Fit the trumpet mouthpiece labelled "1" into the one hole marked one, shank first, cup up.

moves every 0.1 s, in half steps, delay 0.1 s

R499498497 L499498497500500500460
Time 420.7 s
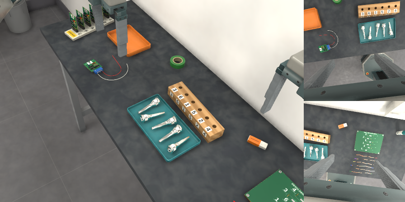C549 R577625338500600500555500416128e559581258 L474629418500600500555500416128e400598438

L508506491499500502460e509498499
L523520482498500504460e528492497
L546540470498502506460e542480494
L564556458496504509460e561470489
R500500496 L573570453494504513474e576466485
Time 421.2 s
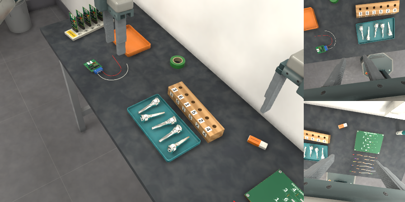C549 R577625338500600500555500416128e559581258 L480635414497600498554500416044e406596438

L578574451491506516500e592464479
L576578450489506519500e603474472
L575580452489506521500
L573582453488508523500
L570584454487508525500
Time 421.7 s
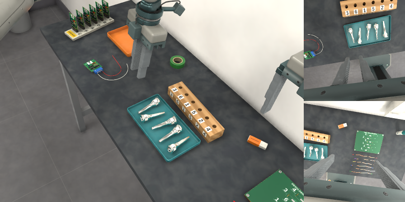C549 R578625338500600500555500416128e559581258 L495650405483598492551502414029e422591434

L567588455484510528500e628536444
L562590457483510530500e631538434
L558592462485510530500e630548425
L552598466484510532500e624566414
L541594470485510530500
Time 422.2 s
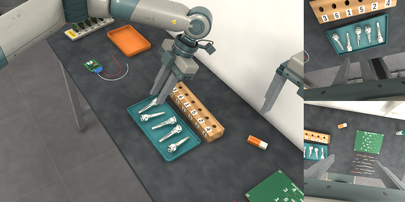C549 R578626338500600500555500416128e559581258 L509670397461590482544501410029e448599423

L529590478487508525500
L518574484490506518500
L508560492495504511500
L502540496
hold
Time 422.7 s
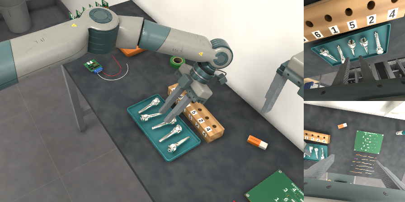C549 R578626338500600500555500416128e559581257 L515687393446581477540500408029e467613407

hold
hold
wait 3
L496496498
hold
hold
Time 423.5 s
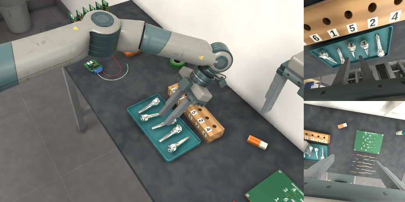C549 R578625338500600500555500416128e559581257 L515688393446581477539500408029e468614406

hold
L496516498
L497534501
L496542500
L498534499
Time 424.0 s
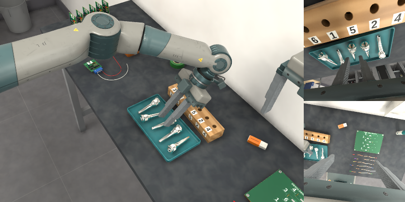C549 R578625338500600500555500416128e559581258 L515692393446581477539500408029e468616406

L496520498
hold
hold
hold
L498498499498500499471
hold
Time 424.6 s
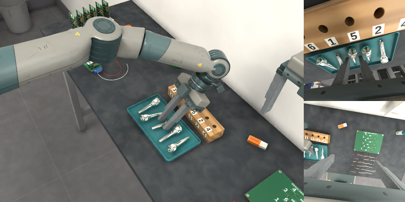C549 R578625338500600500555500416128e559581258 L515695393446581477539500408029e468619405

hold
hold
hold
hold
hold
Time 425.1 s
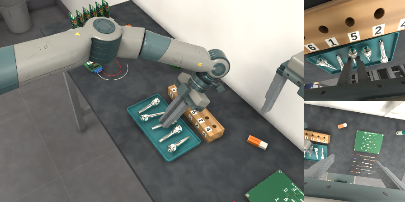C549 R578625338500600500555500416128e559581257 L515695393446581476539499408014e468619405

hold
L498478499501500498500
L502458501502500494500
L510434507508500482500
L517422512513500471500
L523422517517500461500
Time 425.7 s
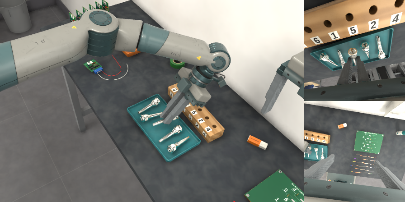C549 R578626338500600500555500416128e559581257 L516687394453586480539500408014e464612410

L526430520516500459500
L528442521516500459500
L530450522516500459500
L530458522518500458500e450460535
L530462522516500457500
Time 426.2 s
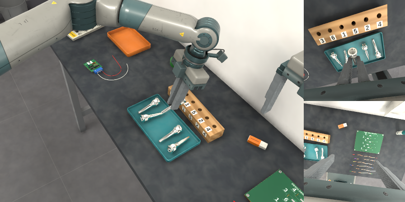C549 R578626338500600500555500416128e559581258 L523675399481598492539500408014e452601420

L528466521516500457500
L528470521516500457500
L529474519518500458500
L529480519518500458500
L527484518518500458500
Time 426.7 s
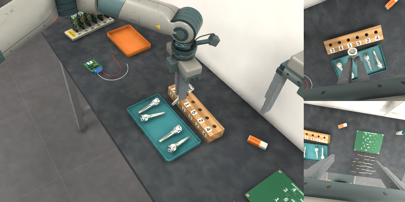C549 R578625338500600500555500416128e559581258 L528670403509600504539500408014e442597426

L526486520516500457500
L524490519516502457500
L524494519516502457500
L524500519518502458500
L525504517518500458500
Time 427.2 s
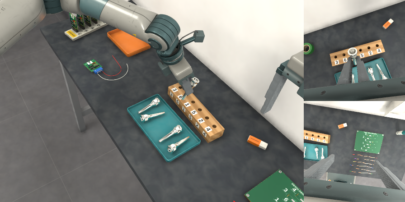C549 R578625338500600500555500416128e559581258 L535668409542589518539500408014e430600432

L523510517518500458500
L522518516516500457500
L518524514515500461500
L513528510512500466500
L508530506509502478500
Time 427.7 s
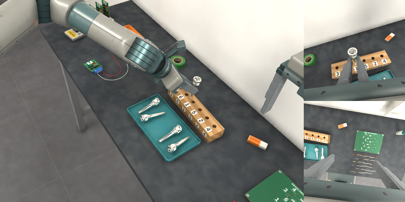C549 R578625338500600500555500416128e559581258 L539672412563573527539500408014e423608434

L506530502506502487500
L504520502
hold
hold
hold
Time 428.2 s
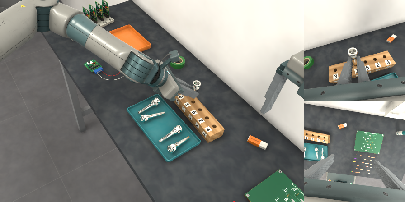C549 R578625338500600500555500416128e559581258 L541677413569567529538500408014e421616434

hold
hold
L499498497
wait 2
L501502498
L501506498e511502496
L501512498e511502496
L498512499
L498508499
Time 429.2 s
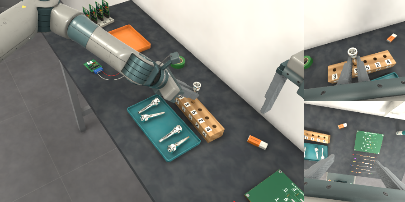C549 R578625338500600500555500416128e559581258 L541679413569567529538500408014e422616434

hold
hold
hold
L498508499
L498520499
L498528499
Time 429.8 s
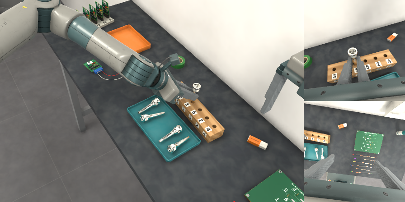C549 R578625338500600500555500416128e559581258 L541680413569567529538500408014e422616434

L499528497
L499524497
L499518497
L498510499
hold
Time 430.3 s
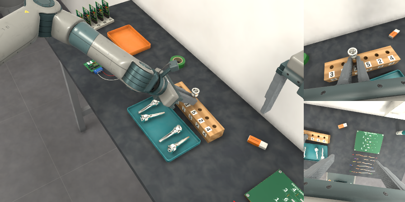C549 R578625338500600500555500416128e559581258 L541686413569567529538500408014e422620433

hold
L498500499500498500536
hold
hold
hold
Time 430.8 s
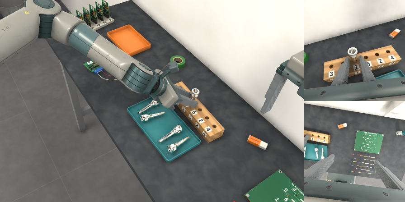C549 R578625338500600500555500416128e559581258 L541687413569566529539500408046e422621433

L497494497
L486482492
L475466487
L460442481
L452420479
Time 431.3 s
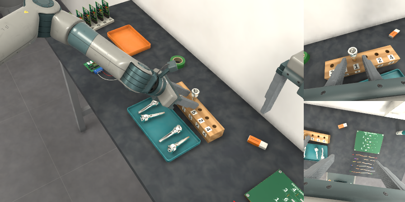C549 R578626338500600500555500416128e559581258 L539685412569567529539500408050e421620433

L452404479
L458398482
L468406484
L479420489
L488448493
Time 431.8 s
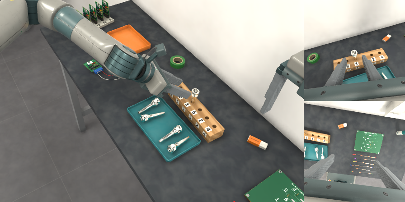C549 R577625338500600500555500416128e559581258 L530665408569566529539500408050e413608436

hold
hold
hold
hold
hold
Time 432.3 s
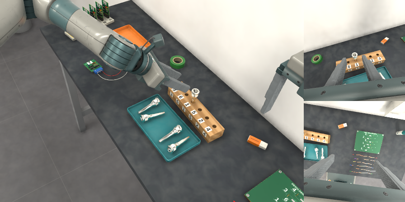C549 R578625338500600500555500416128e559581258 L529660408569567529539500408050e413607437

hold
hold
hold
hold
hold
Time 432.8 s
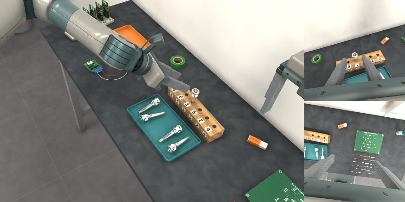C549 R578625338500600500555500416128e559581258 L529660408569567529539500408050e413607437

done
